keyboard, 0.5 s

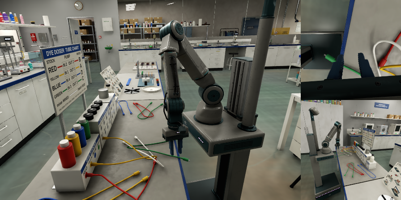R 104 521 689, 3 99 -12, -95 0 -30, 30. Base. Camera 599, -1 35 94, 100 3 0

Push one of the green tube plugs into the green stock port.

> d27 w24 k8 q33 l6
